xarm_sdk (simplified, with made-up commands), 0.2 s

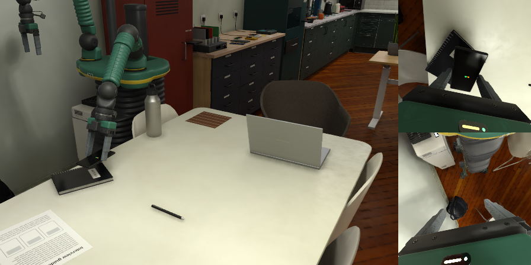R 402 -200 399, 0 0 -100, 0 100 0, 110. L 590 548 101, 39 7 -92, -18 98 0, 71. Base. Camera 1310 1653 739, -72 -58 -39, -63 78 0
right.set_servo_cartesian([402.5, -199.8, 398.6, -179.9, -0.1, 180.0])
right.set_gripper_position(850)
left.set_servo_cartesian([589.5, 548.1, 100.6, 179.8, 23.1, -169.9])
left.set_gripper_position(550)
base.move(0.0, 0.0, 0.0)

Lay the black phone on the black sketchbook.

right.set_servo_cartesian([402.5, -200.4, 398.5, -179.8, -0.1, 180.0])
left.set_servo_cartesian([610.6, 525.1, 82.0, 179.9, 23.0, -177.1])
left.set_gripper_position(423)
base.move(-0.1, 0.0, 0.0)
